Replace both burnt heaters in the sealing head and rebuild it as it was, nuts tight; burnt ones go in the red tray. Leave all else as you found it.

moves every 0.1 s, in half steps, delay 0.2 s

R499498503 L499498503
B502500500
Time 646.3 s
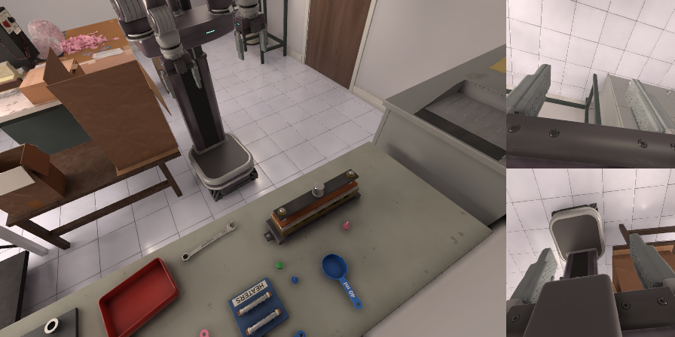C549 R428609442500600500416500446094e409491468 L491597479500600499584501555094e475486519

B507500499
B513499499
B520499499
B527498498
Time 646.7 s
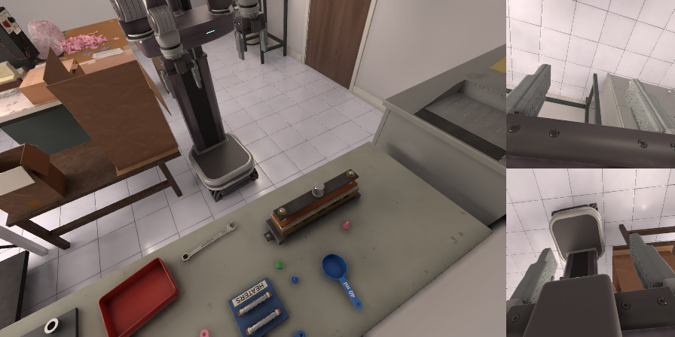C549 R429608441500600500416500446094e409491467 L492597478500600499584501555094e476486518

B533498497
B539498497
B543498497
B548497496
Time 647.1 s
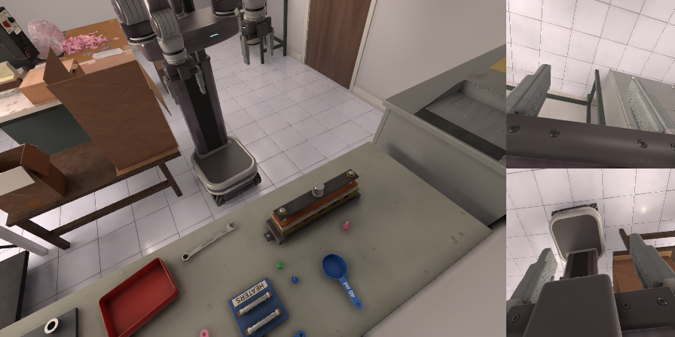C549 R435608429500600500416500446094e415491457 L498597465500600499584501554094e481486508

B553497496
B557496496
B560496495
B563496495
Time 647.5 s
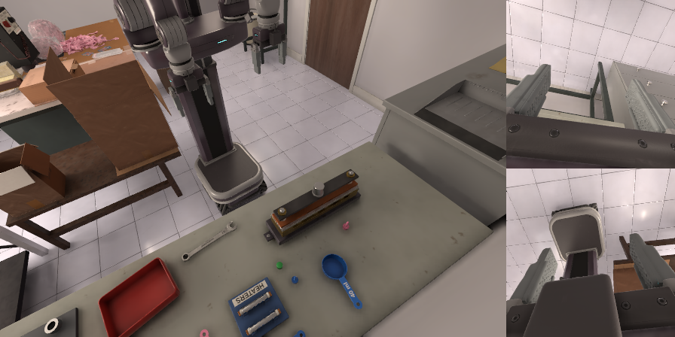C549 R443608413500600500415500447094e424491439 L507597448500600499585501553094e491486489

B564497495
B565496495
B565496495
B566496495
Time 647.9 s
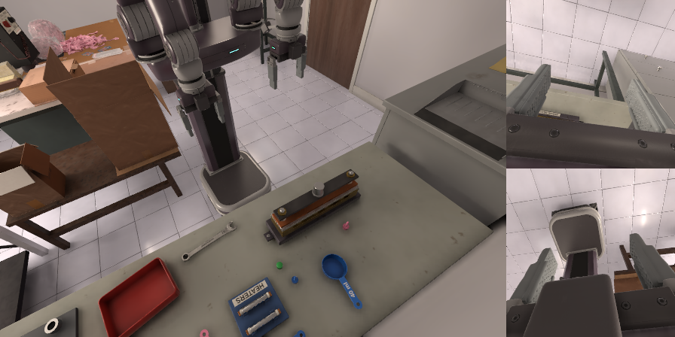C549 R457609384500600500414500449094e436491414 L521597419500600499586501552094e504486464

B565496495
B562496495
B561496495
B558497495
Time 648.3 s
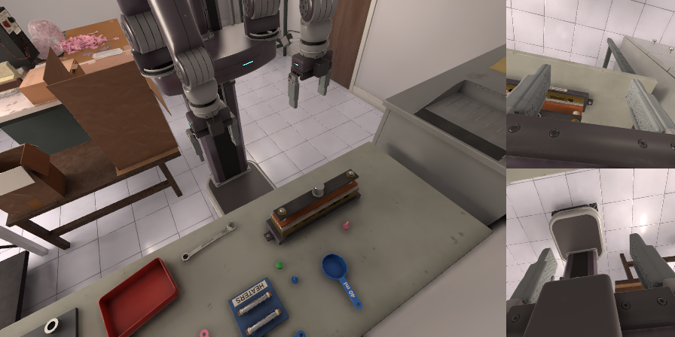C549 R469609358500600500413500450094e449491389 L533597392499600499586501550094e517486437

B555497495
B551497496
R499498503 L499498503 B546497497
B540498497
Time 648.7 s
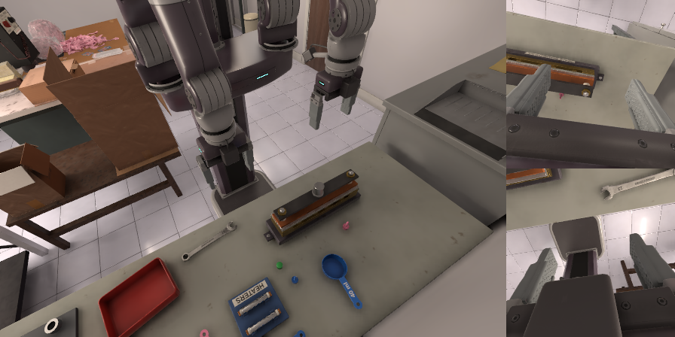C549 R478609335500600500413500451094e459491366 L544597368499600499587501549094e528486413

B535498497
B529498498
B523499498
B516499499
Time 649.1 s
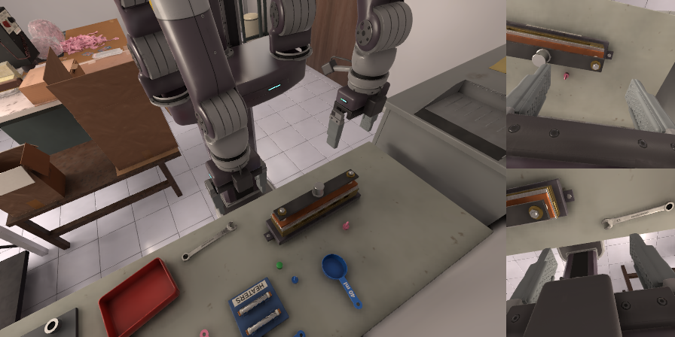C549 R485609320500600500412500452094e467491349 L551597352500600499588501548094e536485396

B510499499
hold
hold
hold
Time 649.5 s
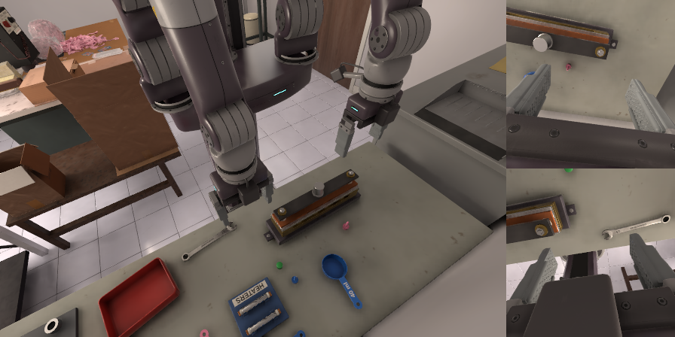C549 R488609314500600500412500452094e470491342 L553597346499600500588501548094e540485388

hold
hold
hold
hold
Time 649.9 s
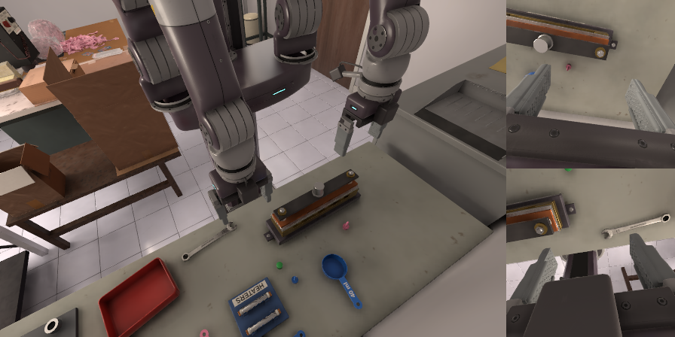C549 R487608314500600500412500452094e470491342 L553597346500600499588501548094e540486388

hold
R499498503500502500460 L499498503500502500460
R503500503500512500460 L501502502500512500460
R508502506500526500460 L501508504500526500466
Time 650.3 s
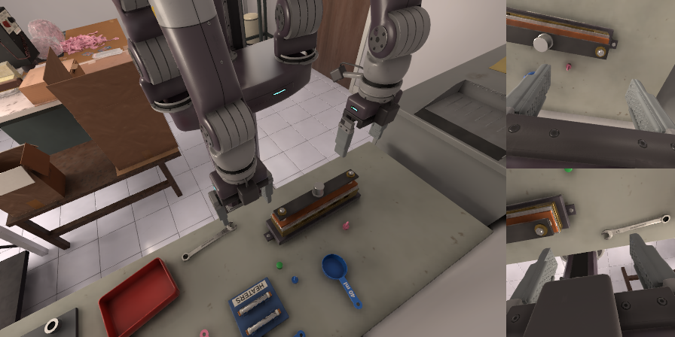C549 R487609314500600500412500453094e470491342 L553597346500600499588501548093e540486388

R517504507500548500481 L502514506500548500500
R525508510500570500500 L504520505500570500500
R528510513500586500500 L505524507500586500500
R531510515498596501500 L505528507501596502500
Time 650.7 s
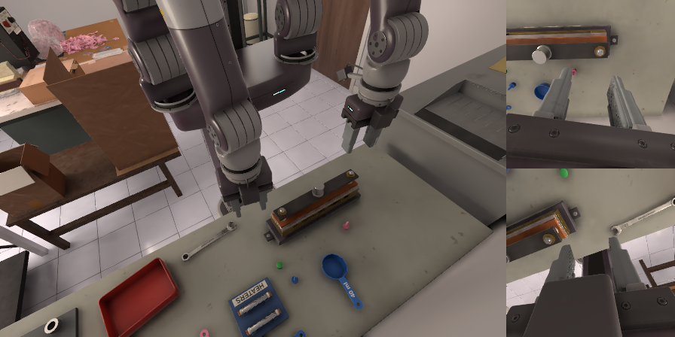C549 R490610315500600500402500479046e471492342 L554600346500600500598501521045e540487387

R531510515497598499500 L506528506501598502500
R533510514499598498500 L506528506498598501500
R533510514499600498500 L505528507498598501500
R531510515500600500500 L505526507500598500500
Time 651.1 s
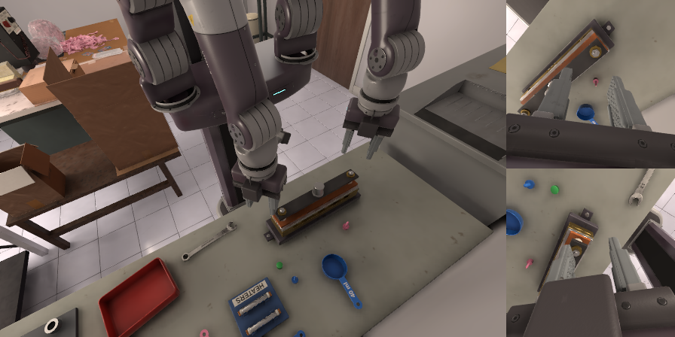C549 R497612318500600500413500549046e476494343 L555606347499600500587501451045e543490383

R531510515500596500500 L505526507500596500500
R530512513499592498500 L505530507500594500500
R523524511499574498500 L504538505500574500500
R513536508499550498500 L501544504498550501500
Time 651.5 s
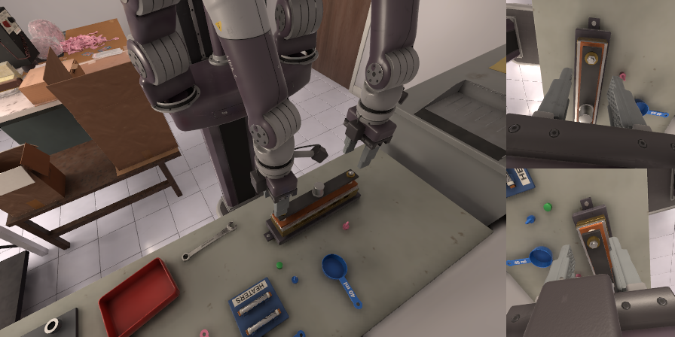C549 R505615320499600500470500595046e482497344 L556613348499600501531501405045e545494380

R508534504499526498500 L501538502498528501500
R501526502 L499528503
R497514503 L497514503
R497502503500500500500
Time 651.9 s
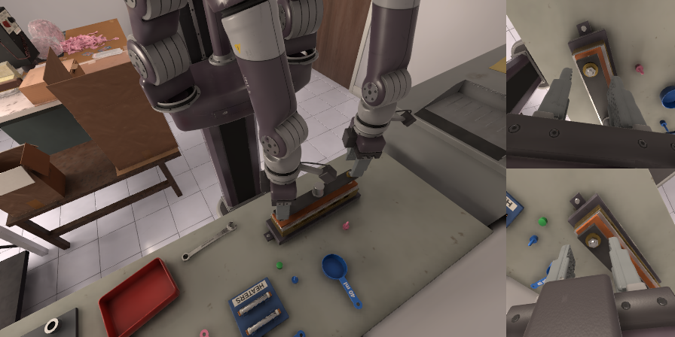C549 R508621321500600500501500600046e486502342 L557621349499600501498501400045e547500375

hold
hold
hold
hold
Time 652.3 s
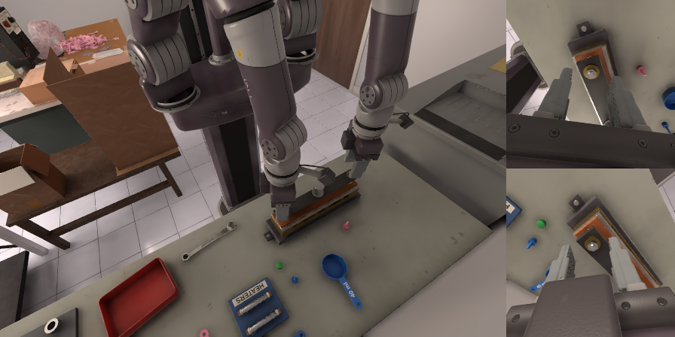C549 R507623322500600500502500600046e487503341 L557623349499600501498501400045e548501374

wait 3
R499498503500502500475 L499500503500500500474
R499502503500506500500 L499502503
R501504504500508500500 L500504500
R501504504500508500500 L500508500
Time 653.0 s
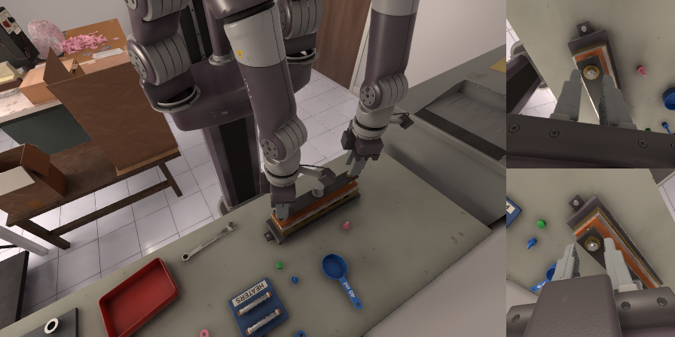C549 R507623322500600500503500600022e487503341 L557623349499600501498501400019e548501374

R501506504499506498500 L501508502
R501506502 L501508502
R499506503500502500500 L499508503
R499506503 L498508501
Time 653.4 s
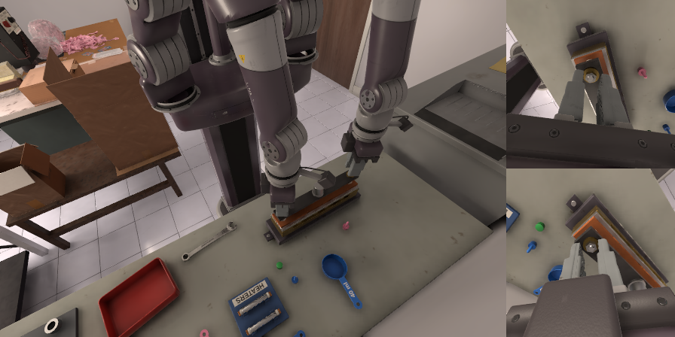C549 R508625322500600500508500600021e488504341 L557625349499600501498501400019e548503373

R499506503 L498508501
R498506501 L499508503
R498506501 L499506503
R499506503 L498506501
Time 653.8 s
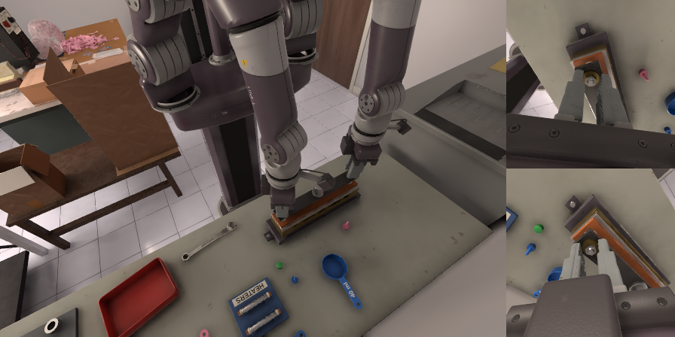C549 R508626322500600500509500600021e489506341 L557627349499600501498501400019e549505372

R499504503 L498504501
L499502503500502500500
hold
hold
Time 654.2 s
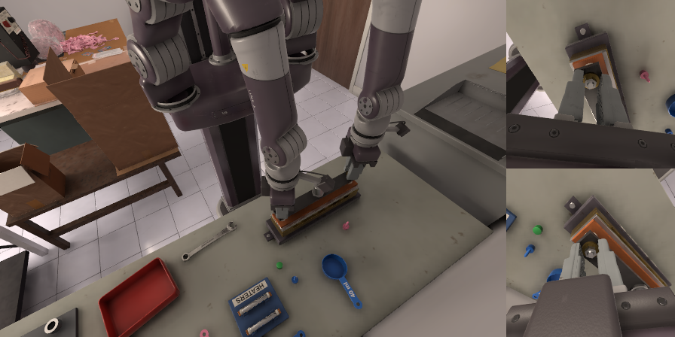C549 R508628322500600500509500600021e489507340 L557629349499600501498501400019e549506371

R498498501 L499498503
R498494501500500500480 L499496503500500500480
L500494500
hold
hold
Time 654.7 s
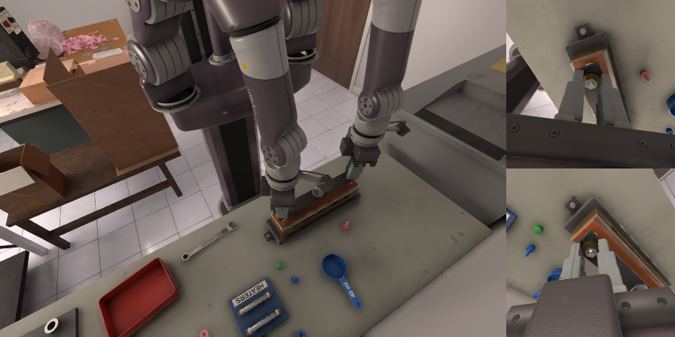C549 R508627322500600500509500600013e489506340 L557628349499600501497501400012e549506371

R498498501500492500500 L499496503499492498500
R498498501500454500500 L499496503499458498500
R498498501500414500500 L498496501500422500500
R499498503500396500500 L498496501502406499500
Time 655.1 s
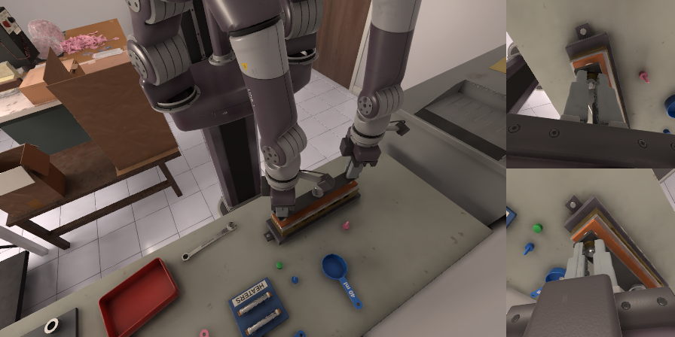C549 R508627322500600500501500600012e489506340 L557628349500600500505500400012e549506371

R499498503500396500500 L499496503502406499500
R499498503499422498500 L499496503500430500500
R499498503500452500500 L499496503500456500500
R499498503500462500500 L499496503500466500500
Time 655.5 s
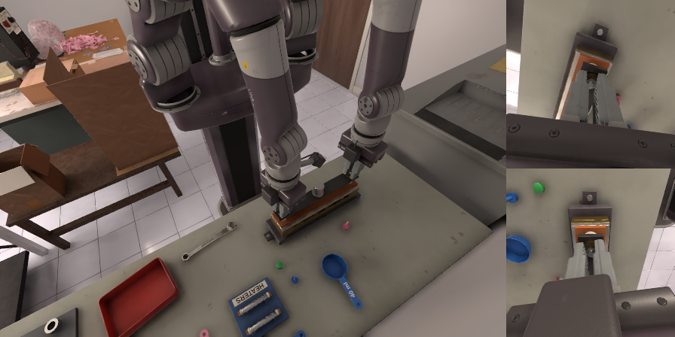C549 R508627322500600500433500575012e489506341 L557628349499600500566501425012e549506371

R499498503500464500500 L499496503500468500500
R499498503500464500500 L499496503499468498500
R499498503500460500500 L499496503499464498500
R499498503500436500500 L498496501500442500500
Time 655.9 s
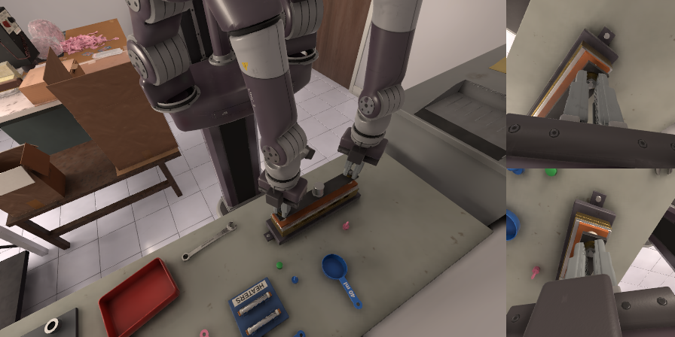C549 R508627322500600500414500551012e489506341 L557628349499600500584501445012e549506372

R499498503500406500500 L498496501500416500500
R499498503500394500500 L498496501500404500500
R499498503500392500500 L498496501500402500500
R499498503500392500500 L498496501500404500500
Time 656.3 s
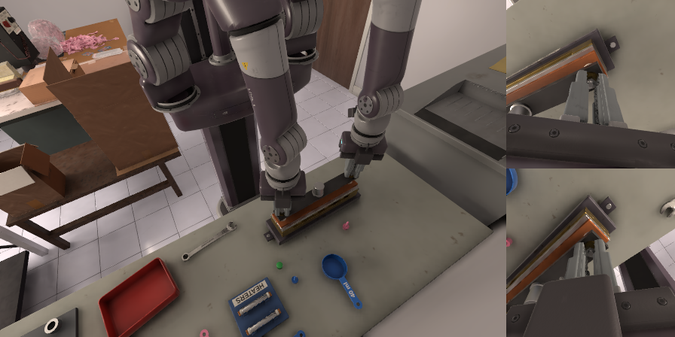C549 R508627322500600500400500496012e489506341 L558628349499600500600501493012e549505372

R499498503500392500500 L498496501500404500500
R499498503500392500500 L498496501499402498500
R499498503501394502500 L498496501499402498500
R499498503501392502500 L498496501500402500500
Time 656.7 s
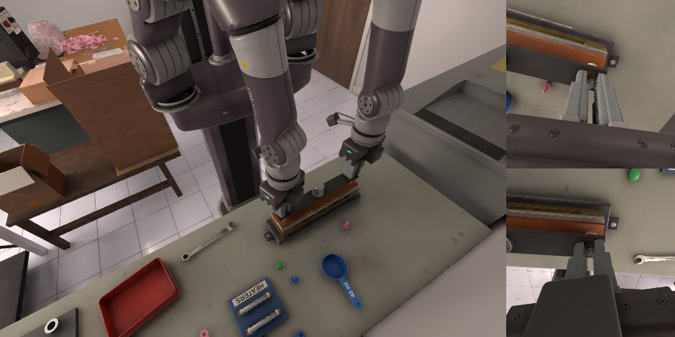C549 R508627322500600500435500424012e489506341 L558628349500600499578501563012e549505372

R499498503500392500500 L498496501500404500500
R498498501502394499500 L498496501499404498500
R498498501502394499500 L498496501499404498500
R498498501500394500500 L498496501498404501500
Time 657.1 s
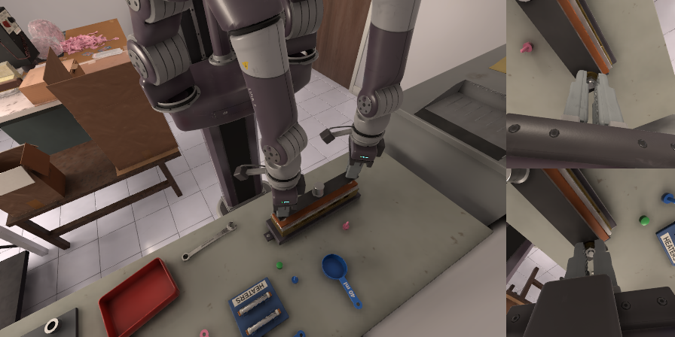C549 R508627322500600500512500401012e489506341 L558628349500600500514500599012e549505372

R498498501500392500500 L498496501498404501500
R498498501499392498500 L498496501499402498500
R498498501499394498500 L498496501501402497500
R498498501500392500500 L498496501499402498500
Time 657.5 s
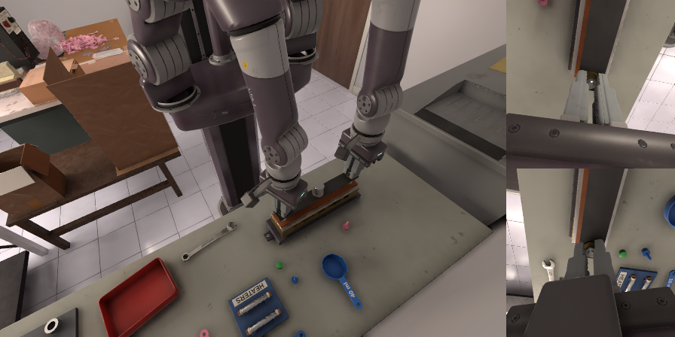C549 R508627322500600501581501441012e489506341 L558628349500600500443500582012e549505372

R498498501498392501500e498502501 L498496501497404499500e502496495
R498498501500390500500 L498496501500402500500
R498498501500400500500 L498496501500410500500
R498498501499440498500 L498496501499446498500
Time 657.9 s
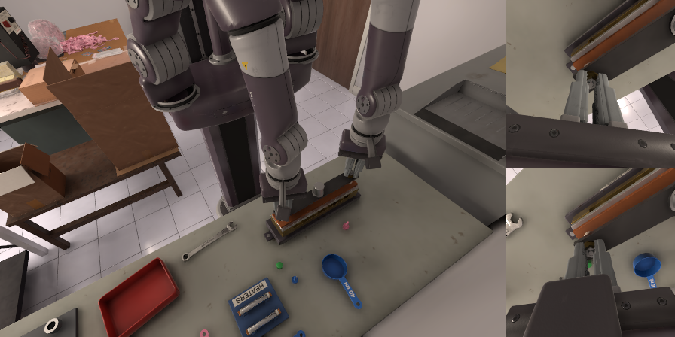C549 R508627322500600500598500521012e488507341 L558628349501600500402501521012e549505371

R498498501499480498500 L498496501499482498500
hold
L498496501500500500500
hold
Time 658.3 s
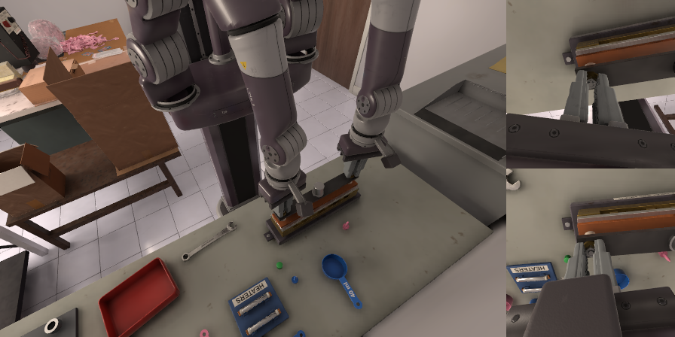C549 R508627322500600500583500555012e488506341 L558628349501600501401501487012e549505371

R498498501500500500512 L498496501500500500512
hold
hold
hold
R499498503500508500500 L499498503500508500500
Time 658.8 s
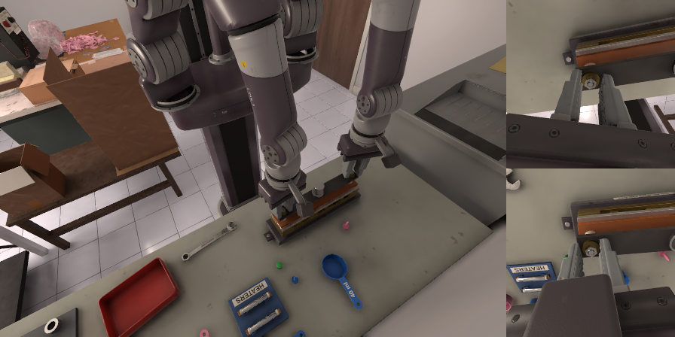C549 R508627322500600500583500555024e488506341 L557628349501600501401501487024e548505371

R499498503500548500500 L499498503500548500500
R499498503500592500500 L499498503500592500500
R498498501500610500500 L498500501501610502500
R498498501500614500500 L498500501501614502500
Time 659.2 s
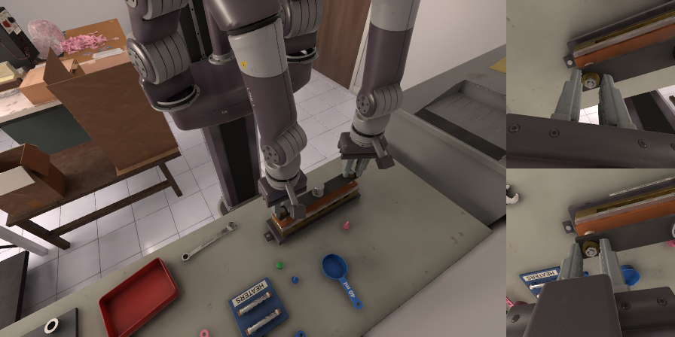C549 R508627322500600500595500532024e488506341 L557628349501600500401501513024e548505371

R499500503500614500500 L501498502498614501500
R499500503500614500500 L499498503498614501500
R499498503501612502500 L498498501500614500500
R500498500501612502500 L498498501501612502500
